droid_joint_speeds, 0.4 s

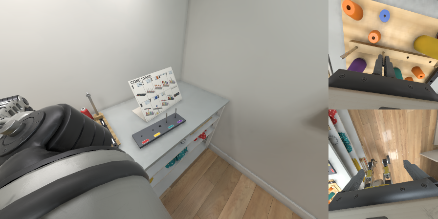R joints 125 42 -98 108 -60 97 -114, 374 -152 392, 0 0 -100, 0 -100 0, 110. L joints 113 131 -105 38 79 -80 -1, -132 745 85, 0 1 -100, 100 -3 0, 7. Torso joints 446. Base. Head 49 38. Camera 96 66 552, 51 60 -62, 76 -65 0

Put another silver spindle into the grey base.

[0.00, 0.00, 0.00, 0.00, 0.00, 0.00, 0.00, 0.00, -0.22, 0.06, 0.20, 0.26, 0.04, -0.15, 0.14, 1.00, 0.000, 0.000, 0.000, 0.000, 0.00, 0.00]
